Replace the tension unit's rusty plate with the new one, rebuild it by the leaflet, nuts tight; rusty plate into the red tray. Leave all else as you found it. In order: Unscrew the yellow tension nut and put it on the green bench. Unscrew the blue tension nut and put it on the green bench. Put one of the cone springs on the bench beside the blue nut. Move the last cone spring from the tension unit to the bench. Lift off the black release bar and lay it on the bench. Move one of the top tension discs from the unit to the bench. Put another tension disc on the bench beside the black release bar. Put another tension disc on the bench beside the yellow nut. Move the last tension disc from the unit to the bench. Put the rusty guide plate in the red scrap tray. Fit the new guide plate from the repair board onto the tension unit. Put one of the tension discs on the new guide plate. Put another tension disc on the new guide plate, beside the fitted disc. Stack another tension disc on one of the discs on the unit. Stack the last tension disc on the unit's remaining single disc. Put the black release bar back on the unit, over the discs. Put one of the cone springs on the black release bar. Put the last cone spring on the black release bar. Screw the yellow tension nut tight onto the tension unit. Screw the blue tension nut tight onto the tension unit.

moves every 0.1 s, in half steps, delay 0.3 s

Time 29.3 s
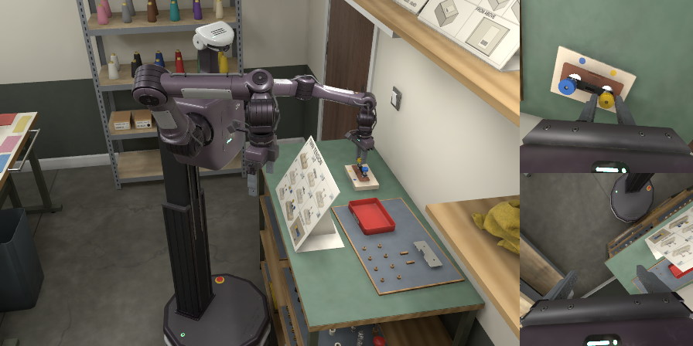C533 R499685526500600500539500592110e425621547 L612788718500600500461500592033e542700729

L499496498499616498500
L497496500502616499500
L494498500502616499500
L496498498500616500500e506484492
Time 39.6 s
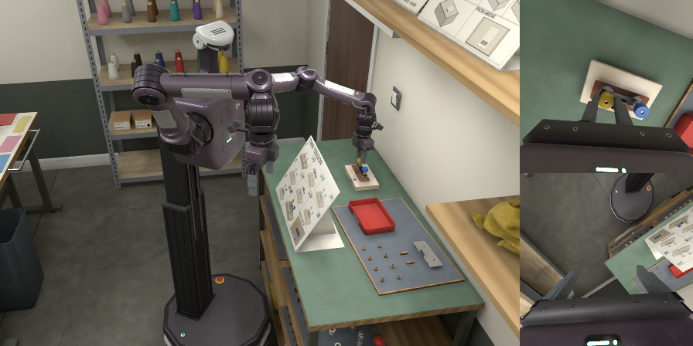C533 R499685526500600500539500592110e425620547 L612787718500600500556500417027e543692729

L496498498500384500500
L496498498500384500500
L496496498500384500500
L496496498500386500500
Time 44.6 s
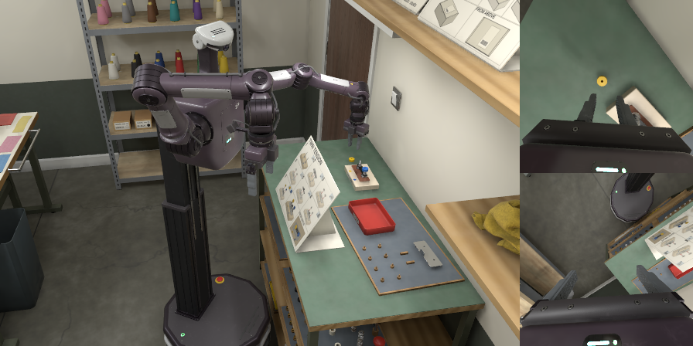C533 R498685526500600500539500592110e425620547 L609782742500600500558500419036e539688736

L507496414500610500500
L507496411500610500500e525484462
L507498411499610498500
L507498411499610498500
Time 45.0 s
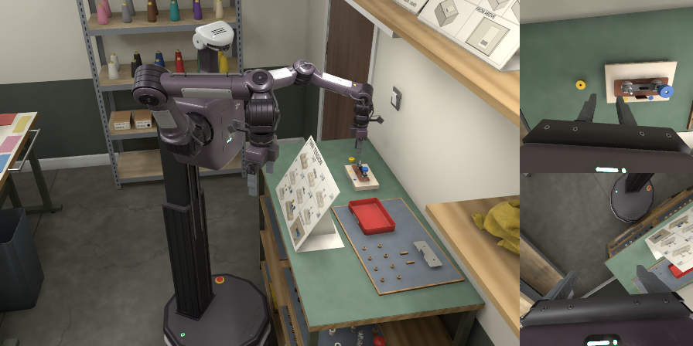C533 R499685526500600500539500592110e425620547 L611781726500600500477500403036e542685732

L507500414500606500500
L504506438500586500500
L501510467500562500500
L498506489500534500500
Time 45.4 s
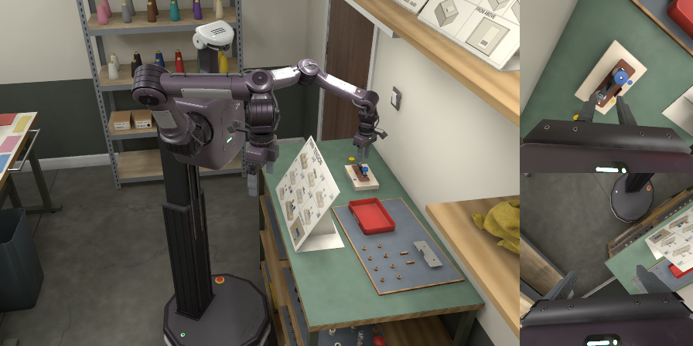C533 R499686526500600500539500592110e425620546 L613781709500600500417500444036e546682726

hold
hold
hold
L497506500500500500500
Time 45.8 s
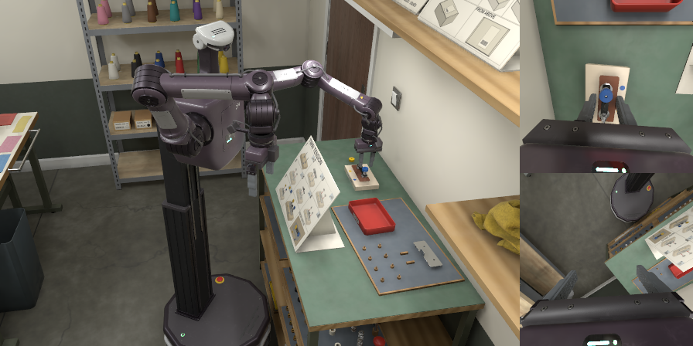C533 R499686526500600500539500592110e425620546 L614782700500600501401500490036e548681720

L497514500
L497520500
L497520500
L497516500
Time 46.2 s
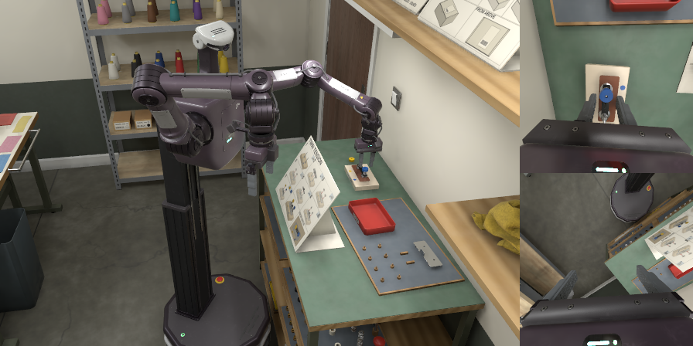C533 R498685526500600500539500592110e425620546 L614783700500600500400500490036e549682720

L497508500
hold
L497500500
L497498500500500500478
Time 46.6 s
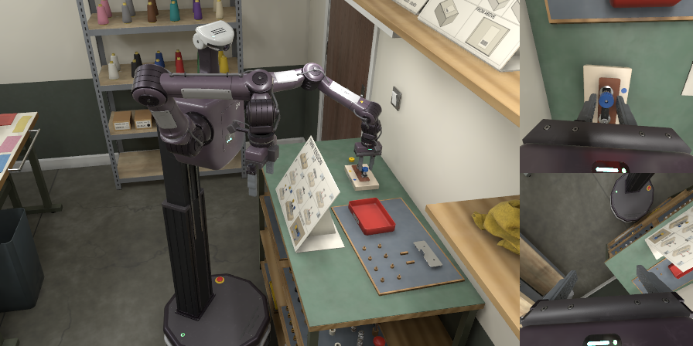C533 R499685526500600500539500592110e425620546 L614788700500600500400500490036e549684718

hold
hold
hold
hold
hold
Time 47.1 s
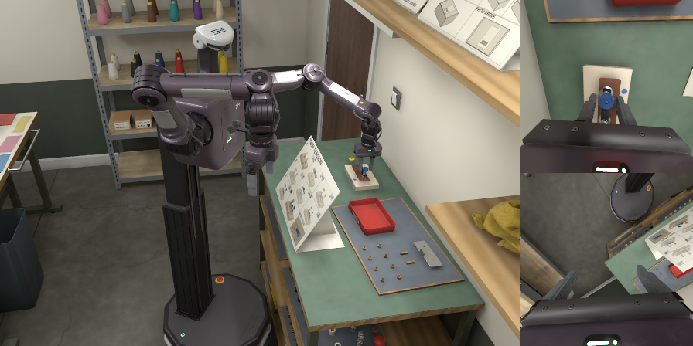C533 R499685526500600500539500592110e425620546 L614788700500600500400500490036e549684718

hold
hold
L497498500500452500500
L497498500500402500500
L497498500500384500500
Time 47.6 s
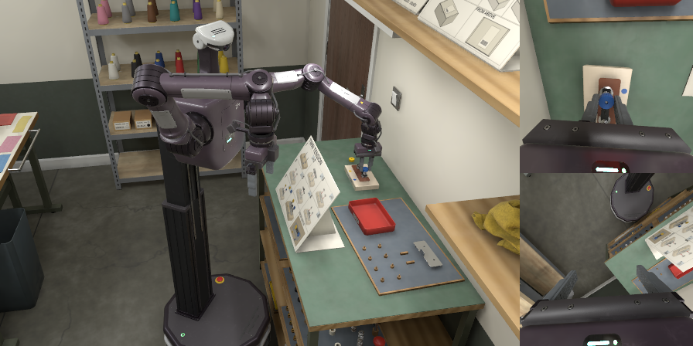C533 R498685526500600500539500592110e425620546 L614788700500600500400500490027e549684718

L497498500500384500500
L497498500500384500500
L496498498500384500500
L496498498500384500500
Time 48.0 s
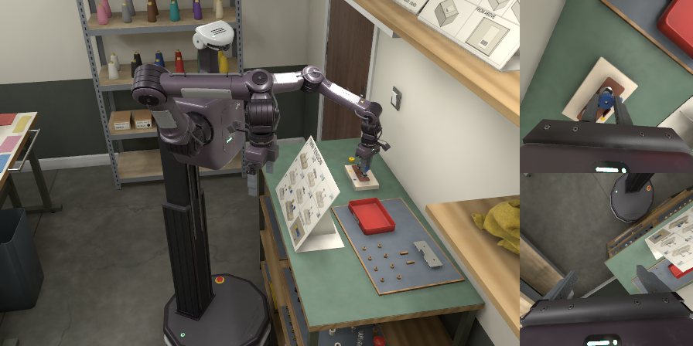C533 R499685526500600500539500592110e425620546 L614788700500600500438500421027e549688719

L496498498500386500500
L496498498500386500500
L496498498500384500500
L496498498500384500500
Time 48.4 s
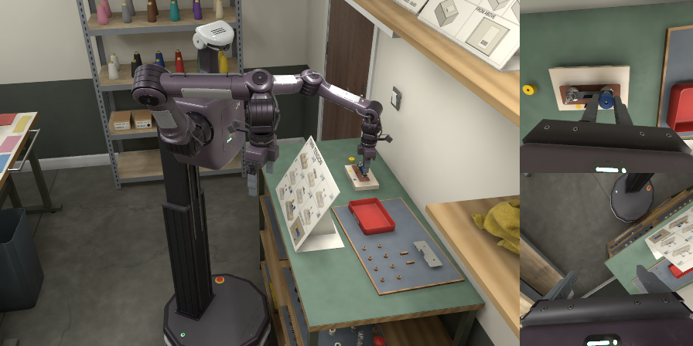C533 R499685526500600500539500592110e425620546 L614788700500600500511500401027e548691720

L496500498500384500500
L496500498500384500500e503508492
L496500498500384500500
L497500497500384500500
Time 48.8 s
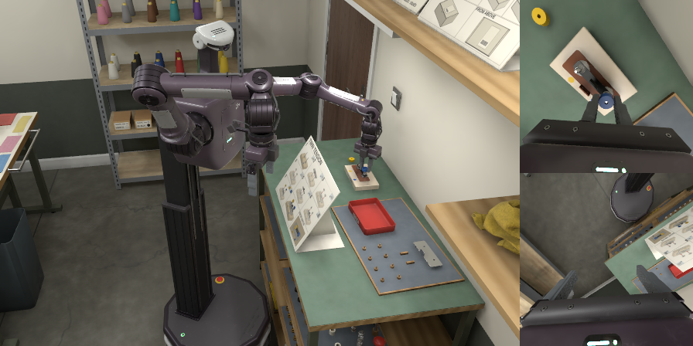C533 R499685526500600500539500592110e425620546 L614788700500600500584500445027e547695721

L497500497500386500500
L497500497500386500500
L497500497500384500500
L497500497500384500500
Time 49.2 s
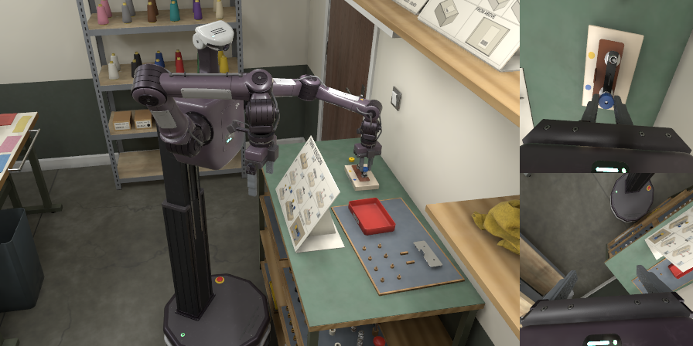C533 R498685526500600500539500592110e425620546 L614788700500600500595500530027e546697721

L497500497500384500500
L499500498500384500500
L499500498500386500500
L499500498500384500500
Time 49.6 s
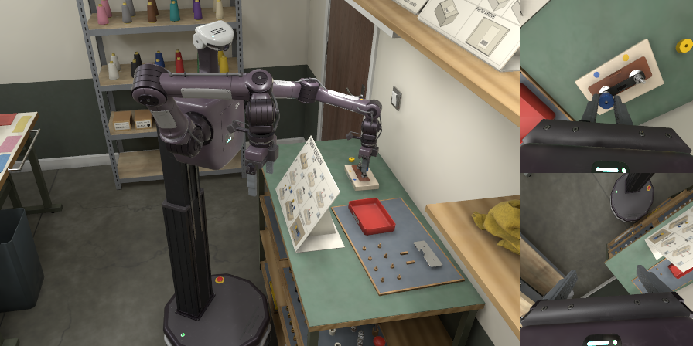C533 R498685526500600500539500592110e425620546 L614788700500600500537500593027e546700721

L499500498500392500510
L499500498500434500506
L499500498500478500500
hold
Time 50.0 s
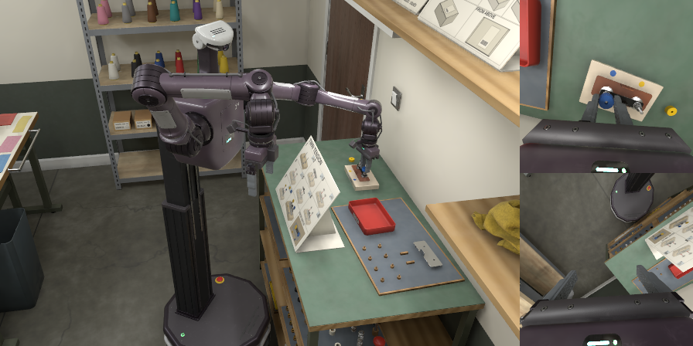C533 R498685526500600500539500592110e425620546 L614788700500600500452500588027e545703720

L497498500500500500500
Le503492497
hold
hold
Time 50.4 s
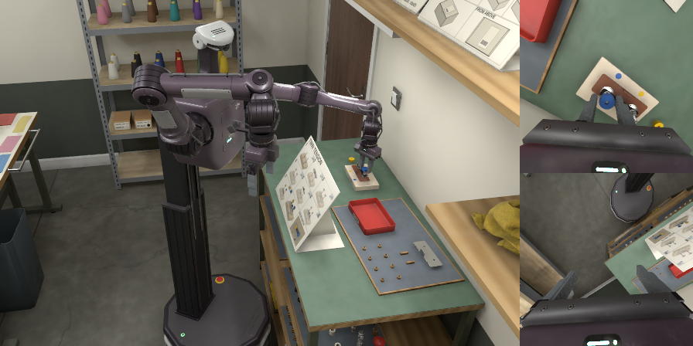C533 R499686526500600500539500592110e425620546 L614788700500600500436500577033e545704720

hold
L497500500500550500500
L497500500500598500500
L497496500500614500500
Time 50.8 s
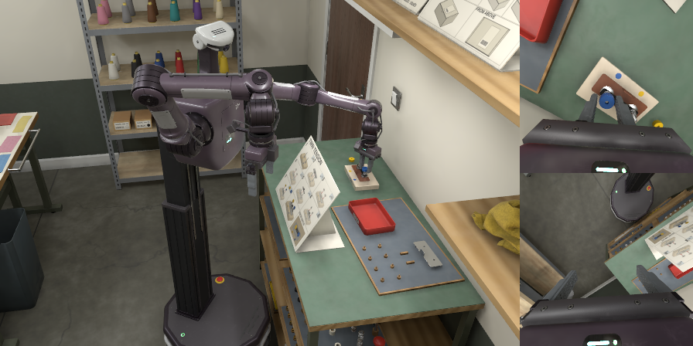C533 R498685526500600500539500592110e425620547 L614788700500600500436500577033e545703720

L497496500500616500500
L496498498499616498500
L496498498499616498500
L496498501500614500500
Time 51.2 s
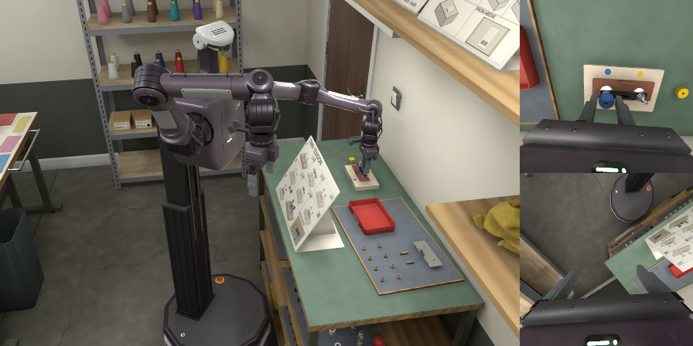C533 R499685526500600500539500592110e425620547 L614788700500600500501500600033e546702720

L497498500502616499500
L497498500502616499500e508482493
L496498498500616500500
L497496500500616500500
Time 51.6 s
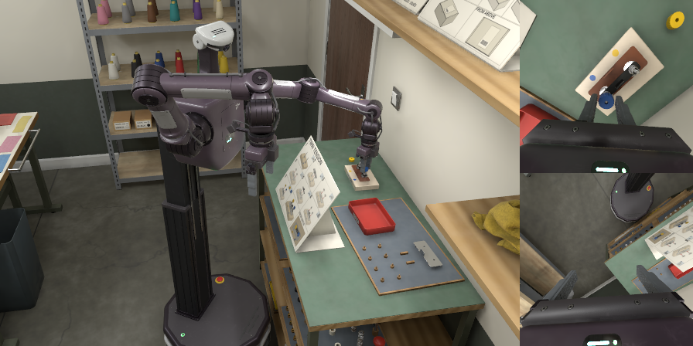C533 R498685526500600500539500592110e425620547 L614788700500600500578500563033e546700721

L496498501500614500500
L497498500500614500500
L497498500500616500500
L496496498499616498500
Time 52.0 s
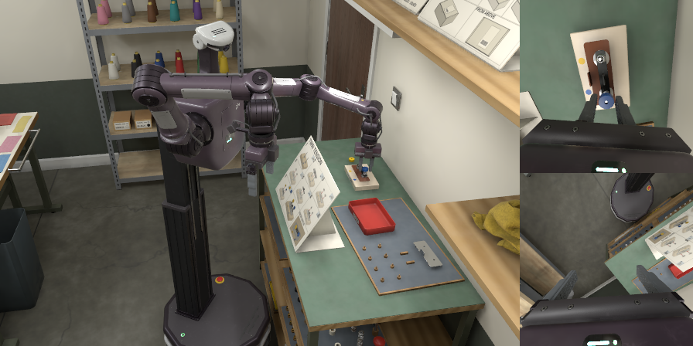C533 R499685526500600500539500592110e425620547 L614788700500600500595500469033e547696721

L496498498499616498500
L497498500500614500500
L497498500500616500500e507482486
L497496500499616498500
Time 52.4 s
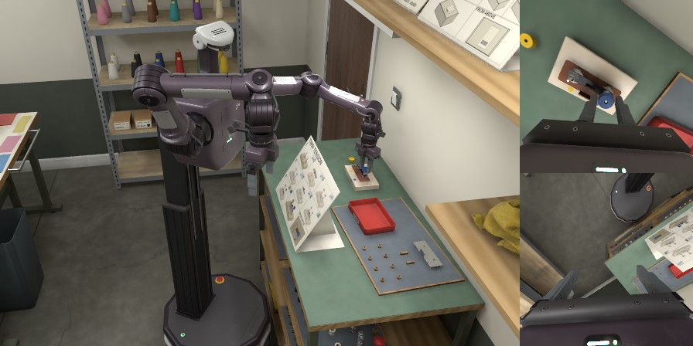C533 R499685526500600500539500592110e425620547 L614788700500600500546500411033e547694721

L497498500500616500500
L497498500502614499500
L497498500499614498500
L496498501500616500500
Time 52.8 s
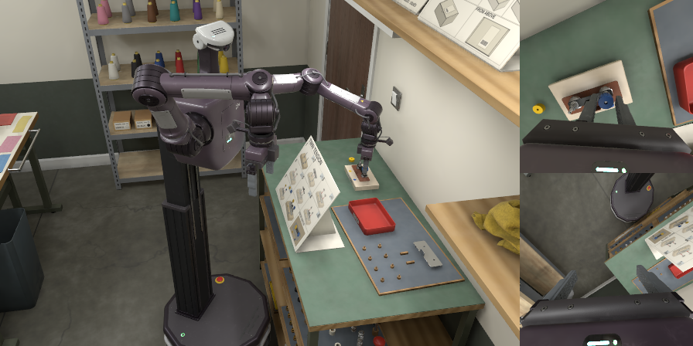C533 R499685526500600500539500592110e425620547 L614788700500600500460500408033e548690720

L497498500500608500488
L497496500500566500500
L497496500500522500500
L497498500
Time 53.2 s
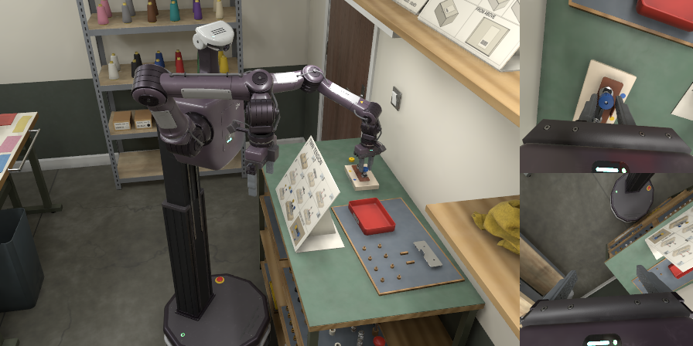C533 R498685526500600500539500592110e425620547 L614788700500600500402500481033e549686719

L497498500500492500500
L497498500500450500500
L497498500500406500500
L497498500500388500500
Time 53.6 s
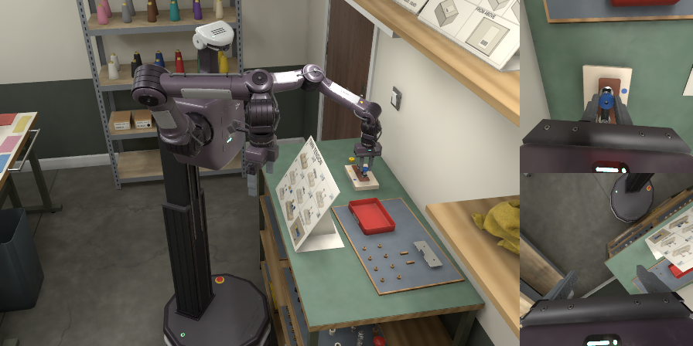C533 R498685526500600500539500592110e425620547 L614788700500600500401500488027e549685719

L497498500500386500500
L497498500500384500500e500512494
L496498498500384500500
L496498498500384500500
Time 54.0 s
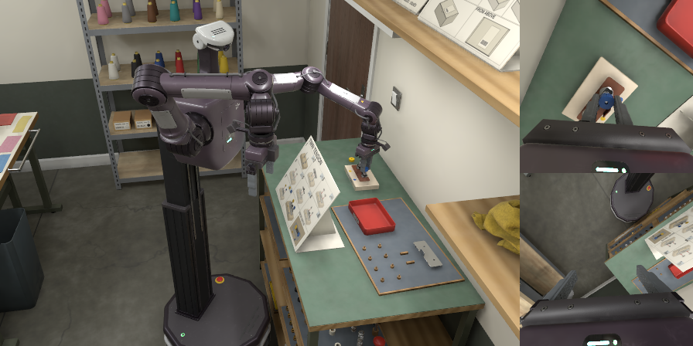C533 R499685526500600500539500592110e425620547 L614788700500600500438500422027e548689720

L496498498500384500500
L496498498500384500500
L496498498500384500500
L496498498500386500500
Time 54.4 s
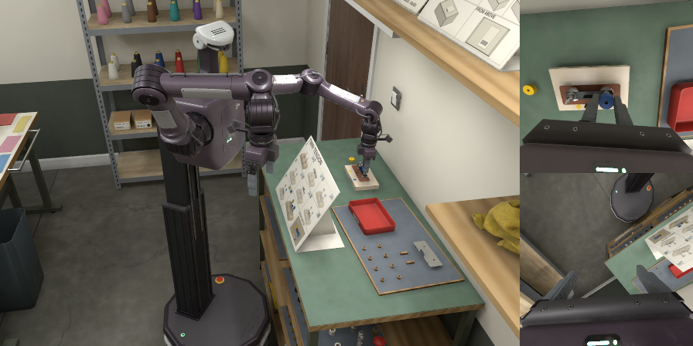C533 R499685526500600500539500592110e425620547 L614788700500600500522500402027e548692721

L496498498500386500500
L496498498500384500500
L496498498500384500500
L496498498500384500500
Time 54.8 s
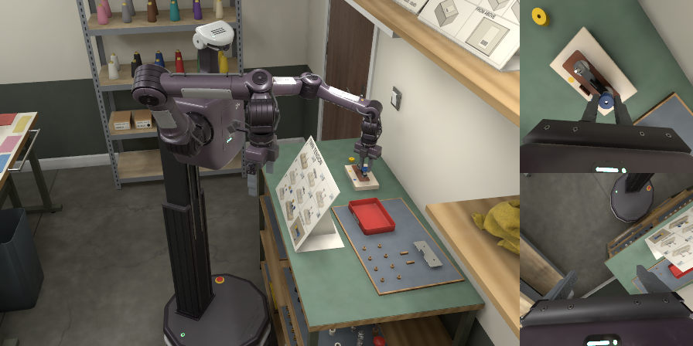C533 R499685526500600500539500592110e425620547 L614788700500600500584500445027e547695721

L496498498500384500500
L497498497500384500500e504506489
L497498497500386500500
L497498497500386500500
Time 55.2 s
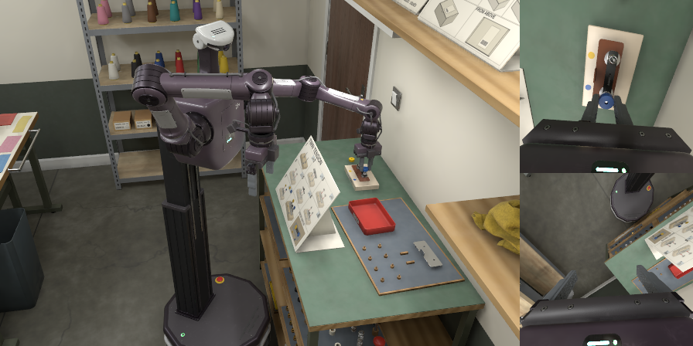C533 R499685526500600500539500592110e425620547 L614788700500600500591500540027e546699721

L497498497500384500500
L499498498499384498500
L499498498499384498500
L499498498500384500500
